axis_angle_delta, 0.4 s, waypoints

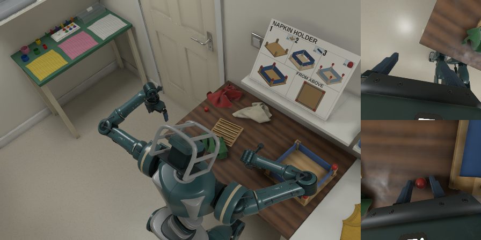R 405 -133 780, 40 3 -92, 8 -100 0, 44. L 310 420 959, 0 0 -100, 0 -100 0, 110. Base. Camera -430 -529 2369, 43 45 -78, 59 -80 -14

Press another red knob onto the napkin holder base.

right position: -0.3 0.0 -0.1
left position: 0.0 0.0 0.0; rotation: -0.89 -0.46 0.03 0.3
base: 0.0 0.0 0.0
